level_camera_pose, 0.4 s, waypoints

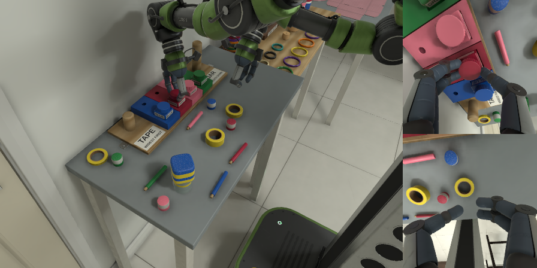R 145 577 769, -1 100 0, 53 0 85, 20, tips 0 -19 129, 12 18 130, -12 18 130. L -60 613 763, -1 100 3, 46 4 -89, 31, tips 0 25 144, 12 -23 146, -12 -22 146. Base. Camera 689, 2 72 69, 100 -3 0
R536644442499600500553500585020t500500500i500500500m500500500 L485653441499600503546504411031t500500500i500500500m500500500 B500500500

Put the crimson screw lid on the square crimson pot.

R536644442499600500553500585021 L485654440501600503452503412016t500483495i500515496m500512496
